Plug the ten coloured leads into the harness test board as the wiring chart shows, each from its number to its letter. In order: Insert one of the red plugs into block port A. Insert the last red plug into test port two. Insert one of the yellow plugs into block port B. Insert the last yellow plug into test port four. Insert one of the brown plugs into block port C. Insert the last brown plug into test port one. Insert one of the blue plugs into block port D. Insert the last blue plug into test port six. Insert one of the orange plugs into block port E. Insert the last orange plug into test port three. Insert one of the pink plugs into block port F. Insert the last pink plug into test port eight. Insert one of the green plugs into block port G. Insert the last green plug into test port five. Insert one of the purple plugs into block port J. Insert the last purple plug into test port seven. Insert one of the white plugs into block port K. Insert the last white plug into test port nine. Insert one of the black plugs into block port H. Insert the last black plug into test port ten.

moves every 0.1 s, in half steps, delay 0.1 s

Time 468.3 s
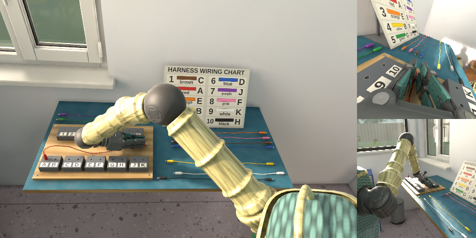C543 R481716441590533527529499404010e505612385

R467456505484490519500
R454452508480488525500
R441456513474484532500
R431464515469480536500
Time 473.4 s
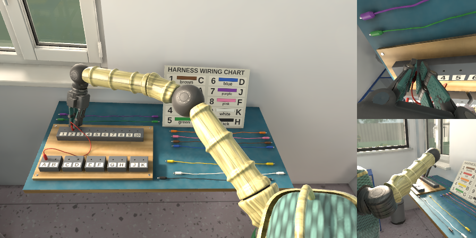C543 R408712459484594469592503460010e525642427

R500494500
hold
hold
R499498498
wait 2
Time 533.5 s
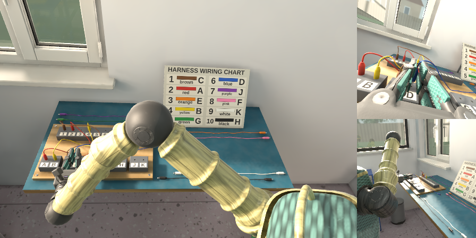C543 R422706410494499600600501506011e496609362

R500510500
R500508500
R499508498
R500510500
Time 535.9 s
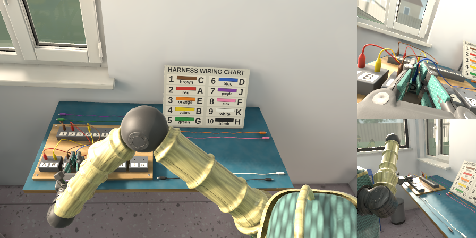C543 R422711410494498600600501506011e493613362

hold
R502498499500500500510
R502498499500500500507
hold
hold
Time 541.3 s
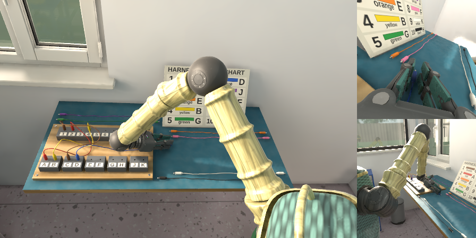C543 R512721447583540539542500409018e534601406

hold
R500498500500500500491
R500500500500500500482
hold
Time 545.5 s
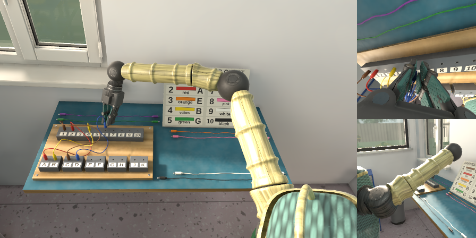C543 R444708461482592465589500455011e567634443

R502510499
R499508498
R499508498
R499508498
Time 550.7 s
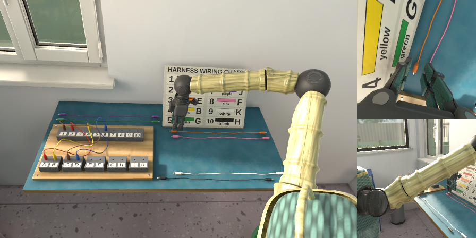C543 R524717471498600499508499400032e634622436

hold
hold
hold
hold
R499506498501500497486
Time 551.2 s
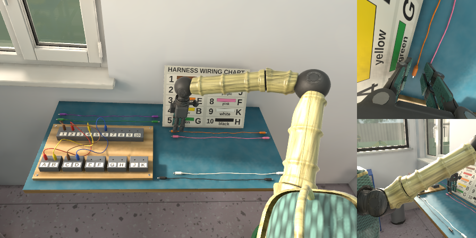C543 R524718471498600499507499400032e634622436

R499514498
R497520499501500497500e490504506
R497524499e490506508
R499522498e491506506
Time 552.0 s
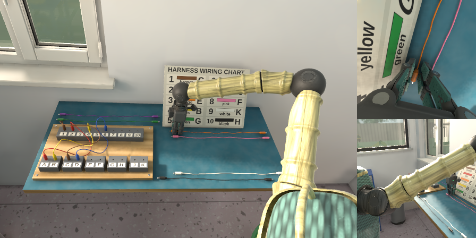C543 R524725471501600501507501400018e631623438

R500500500500500500482
hold
hold
R499498498
hold
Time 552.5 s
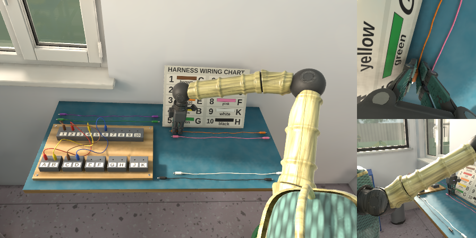C543 R524725471501600501507500400011e631623438

hold
hold
R499492498
R497484497501500497500
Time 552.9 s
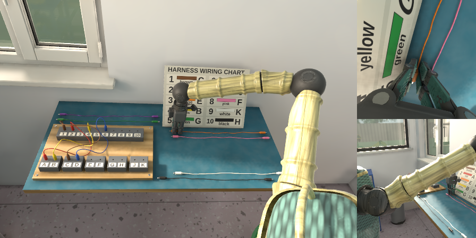C543 R524725471501600501507500400011e631623438

R489472494506494493500
R478462489511490489500
R467448483518484482500e435438479
R458440480524480475500e413424471
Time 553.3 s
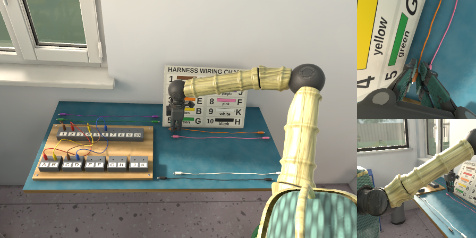C543 R521718470506600506512505401011e626617436

R446436474528474469500e386412458
R438434469531470466500e373410448
R435432466534468462500e367416437
R435434466534468462500e368426430
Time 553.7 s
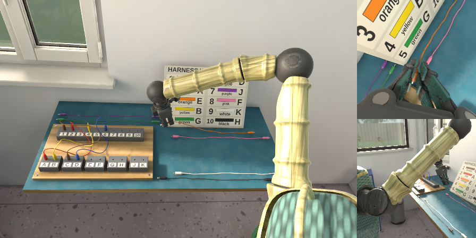C543 R509704464525592531535521409011e604599427

R432438465534468462500e371436427
R431440463534468462500e376444423
R428448460537468463500e374454417
R424458457535468464500e377468416
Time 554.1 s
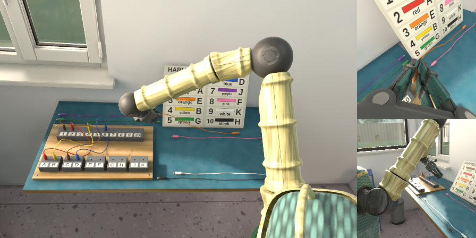C543 R495691456537571560562529428011e577585411

R422468456534468462500e377480414
R420478452534468462500e377490414
R414490448535468464500e377502414
R414496446534470467500e382512416
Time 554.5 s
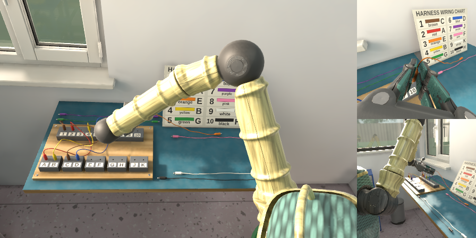C543 R477685446535542584585524453011e550580392

R410500444530472468500e386520417
R405500441527474470500e396526419
R399500437524476475500e404532422
R396502434521480478500e414536427
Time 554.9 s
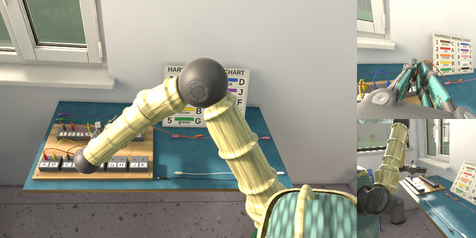C543 R457684434523515596596511475011e526584374

R396502434517484482500e423538432
R401502432512488487500e434538438
R423502432508490493500e450528447
R449506432507494495500e464520454
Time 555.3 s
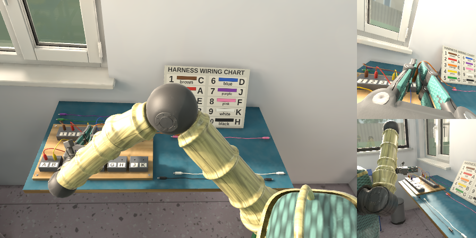C543 R436685419514502599599502486011e509593359

R476518436e472518464
R495536444e476520473
R512550461e478522487
R521560477e477524496
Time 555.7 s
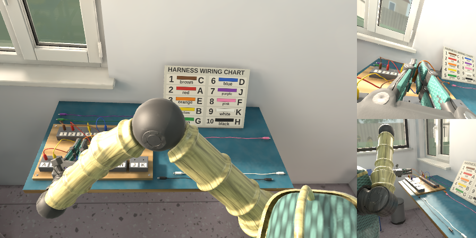C543 R431690406512499599599501488011e502597351

R514560498e477530507
R509554516e478532515
R503540524e486524519
R502524525
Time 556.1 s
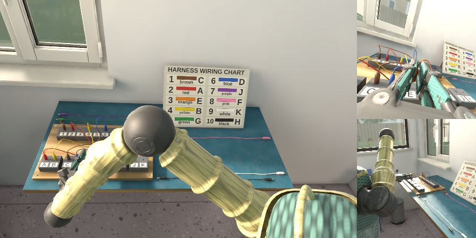C543 R434703406512499599599501488011e497604352

R499510520
R500502515
R499498509
hold
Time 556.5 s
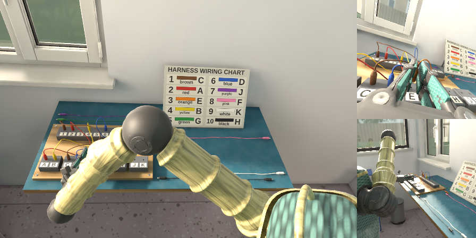C543 R434705410512499599599501488011e496606354

hold
hold
hold
hold
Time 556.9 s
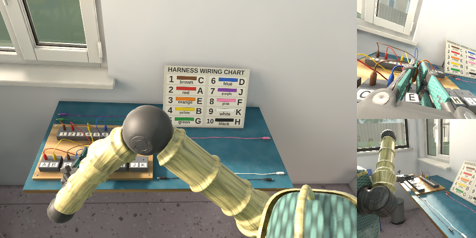C543 R434705410512499599599501488011e496606354

hold
hold
hold
hold
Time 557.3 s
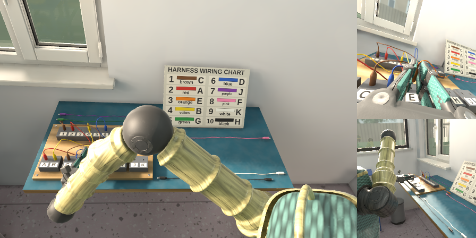C543 R434705410512499599599501488011e496606354

hold
hold
hold
hold
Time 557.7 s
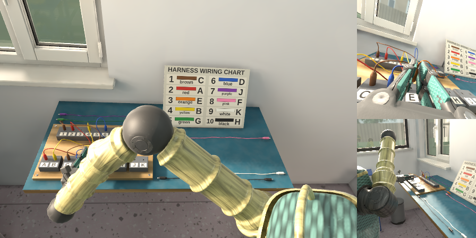C543 R434705410512499599599501488011e496606354

hold
R500504500
R503508501
R503510501
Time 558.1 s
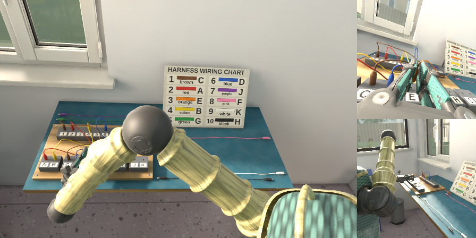C543 R434705410512499599599501488011e496606354

R502510499
R500512500
R500512500
R500510500
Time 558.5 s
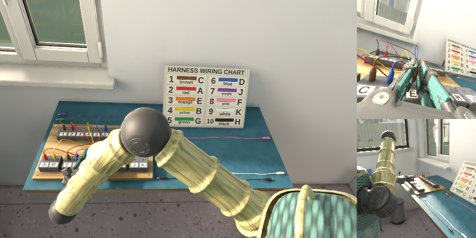C543 R434708411512499599599501488011e495608354

R500508500
R500510500e497508510
R500512500
R500512500
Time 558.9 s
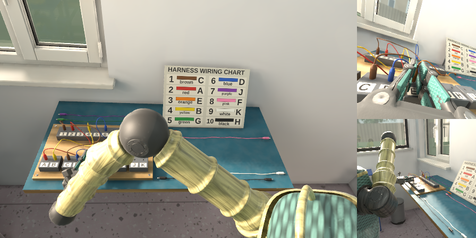C543 R434709411512499599599501488011e494609355

R500514500
R501516502
R501518502
R501516502
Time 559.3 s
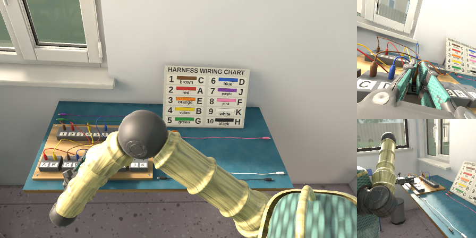C543 R434711410512498599599501488011e493610355

R501516502
R501520502
R499502503498500501500
R501502502496500500500
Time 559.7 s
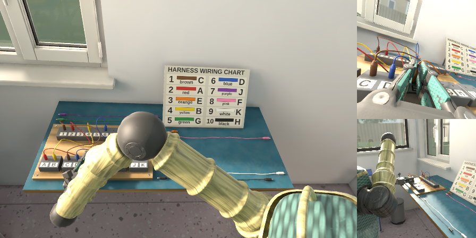C543 R434711410512497599599501488011e492611354

hold
hold
hold
hold
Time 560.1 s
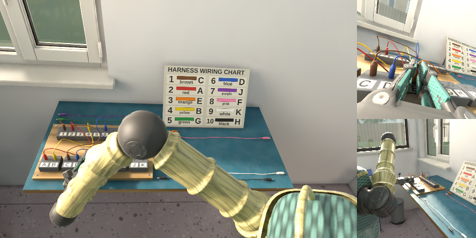C543 R434711411512499599599501488011e493610354

hold
R500500500
R500498500
hold
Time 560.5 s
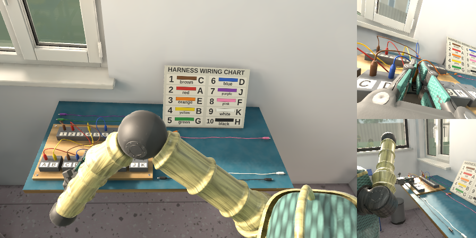C543 R434711411512499599599501488011e493610354

R502496499
hold
hold
R500498500
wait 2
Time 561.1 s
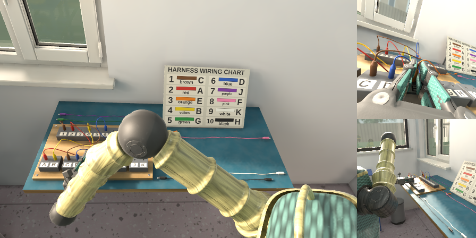C543 R434711411512499599599501488011e493610354

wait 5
R500500500500500500510
R500500500500500500507
hold
hold
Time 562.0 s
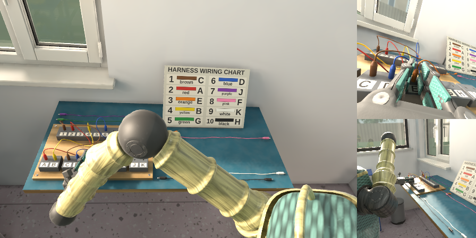C543 R434711411512500599599501488018e493610354

R501498497
R500492494
R500484489498502501500
R501472487494508502500
R504458490491516506500e521476509
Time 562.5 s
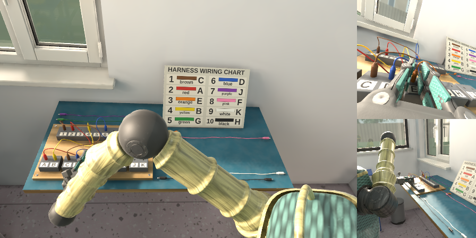C543 R434709409513500599599501487018e494609354

R513448501489526509500e529470523
R527444513483534511514e537468537
R544448530479542513500e544468556
R562456546476548516500e552472570
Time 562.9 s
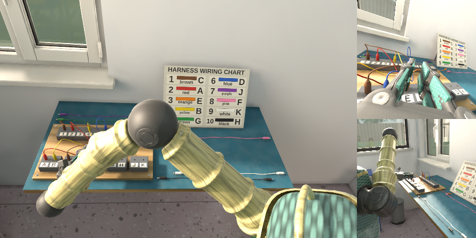C543 R437699409530510595595505470022e500602358

R580472565474552517500e552470554
R594486572474552517500e550470543
R600492572476550516500e550470538
R604496575478548515500
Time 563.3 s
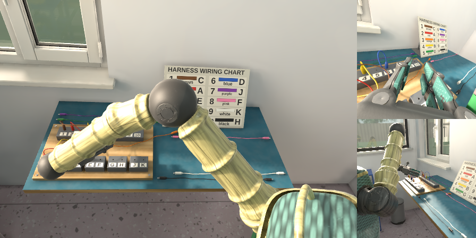C543 R453692422558531575577506437032e511596370

R604498576479540513500
R607500578483534511500e581482584
R607500573489524509500e579484572
R604502570493516505500e578484559
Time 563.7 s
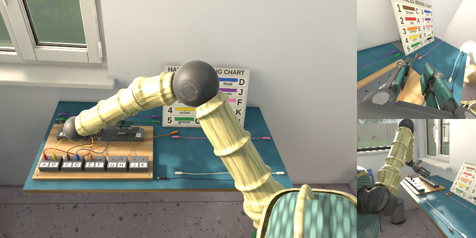C543 R476692438573547549554502416032e525591385

R601512567496508502500e568488550
R597524564e560494542
R590538558e549502541
R585548554e541510542
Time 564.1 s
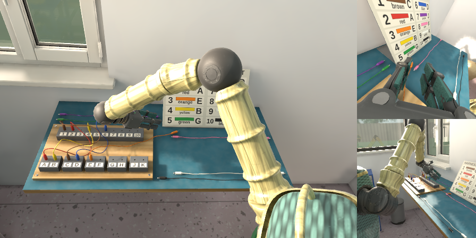C543 R498695454576551541548500412032e540588396

R574558550500500500500
R562564542
R547558531
R532544521e506520526
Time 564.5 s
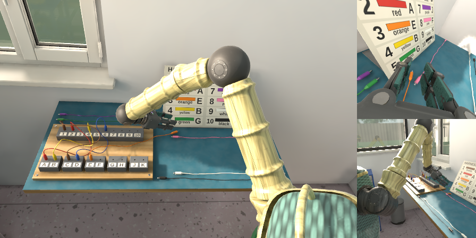C543 R514707465576551541548500412032e547591405

R517530510e503514518
R508518503e500510511
R503508501
hold
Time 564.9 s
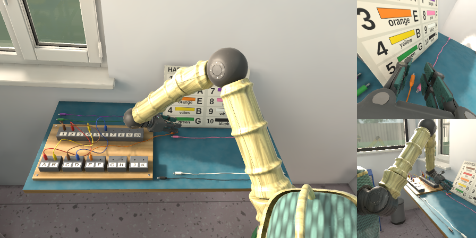C543 R519714468576551541548500412032e547595409

hold
hold
R499500498500500500486
R499504498
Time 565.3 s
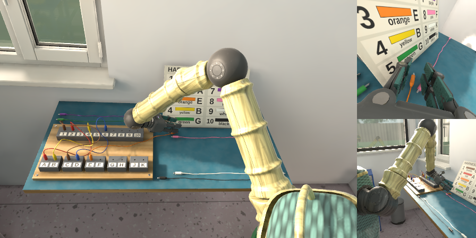C543 R519715468576551541548500412032e547595409

R497510499
R498512501
R500510500
R500510500
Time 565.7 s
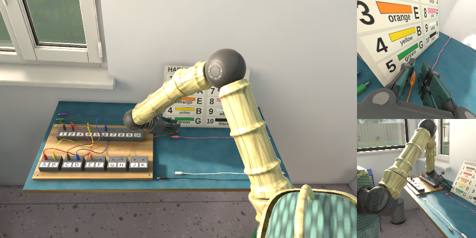C543 R519716468576551541548500412018e546596410

R499512498
R497512499
R500510500
R500510500
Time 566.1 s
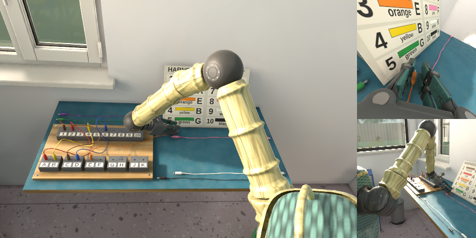C543 R519719468576551541548500412018e545597410

R500510500
R499506498
R499502498
hold
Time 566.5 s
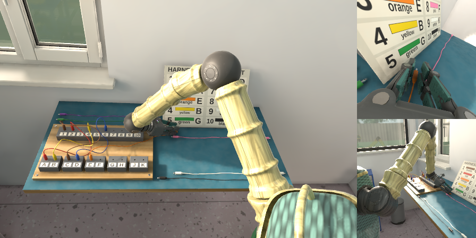C543 R519721468576551541548500412018e544598411

hold
R500502500501500502482
hold
R501500497500500500500
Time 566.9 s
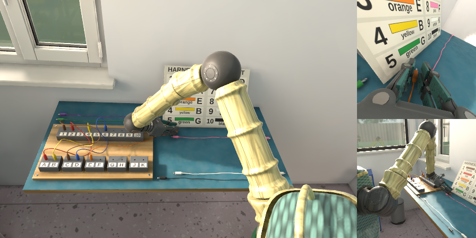C543 R519721468575551541548500412014e544599411

hold
hold
hold
R498492501
R496482500499500503500e515492500
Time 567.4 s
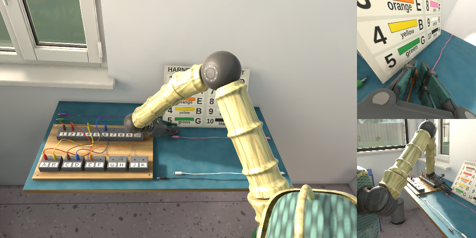C543 R519721468575551541548500412011e544598411

R486466497492498507500e532480500
R475452497487494512500e547472498
R459438495482492518500e563468500
R444424495476490525500e578468505
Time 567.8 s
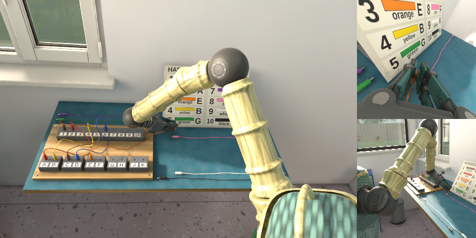C543 R516715468572557540550498413011e550595410

R434414497468486532500e590474513
R427412495463484537500e591486522
R421420495461484537500e577504531
R412430497460484540500e561522540
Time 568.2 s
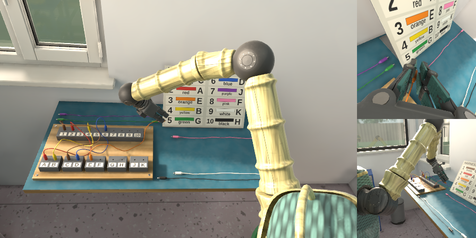C543 R502698466554579531559491420011e567589413

R406448497460484540500e542536546
R403462496460484540500e522548549
R397478496460484540500e506558552
R393492496460484540500e491568553
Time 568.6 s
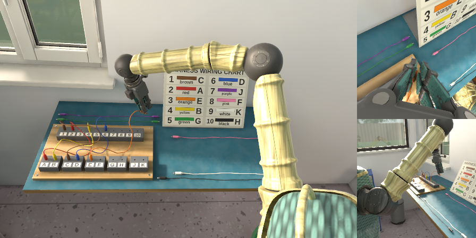C543 R482685465526596509571487431011e576596422

R391502497460484540500
R388506496460484540500
R387508494466486538500
R387508492469488534500
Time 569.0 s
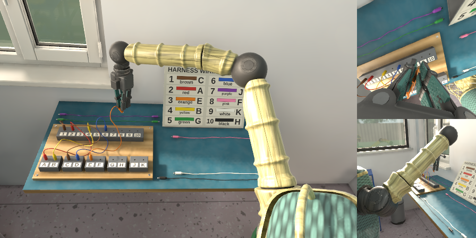C543 R459684464499598481583490445011e570611432

R383510489473490528500
R385516488477492524500
R396528488483494518500
R409540489488496513500
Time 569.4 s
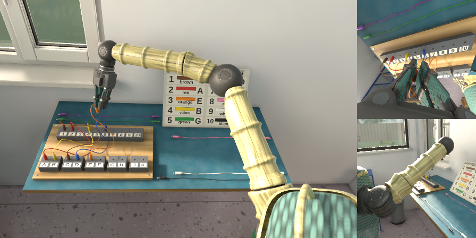C543 R435686462483590461588497453011e554625435

R429556490493498509500
R449566492496500506500
R470568495e477548507
R486562497e491538510
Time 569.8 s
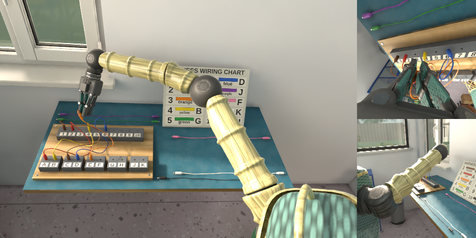C543 R419696460478586454590500455011e540637434

R495544498e496520506
R499526498
R499510498500500500500
hold
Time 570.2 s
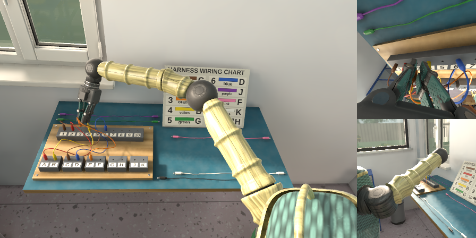C543 R417706460477586454589500455011e539642435

hold
R499500498
hold
R499504498502496504500
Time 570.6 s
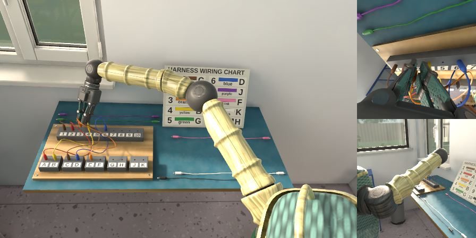C543 R417707460477586454589500455011e538643435

R497506499500492506500
R498508501500490506500
R498508501502492506500
R499504498502496504500
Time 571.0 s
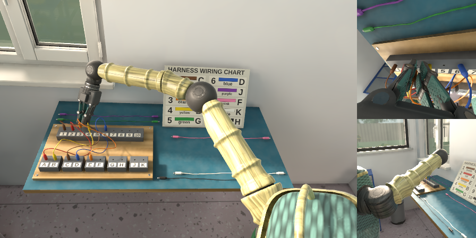C543 R417709460477585453592503460011e538644436

R501498497501498502500
R500498500
hold
hold
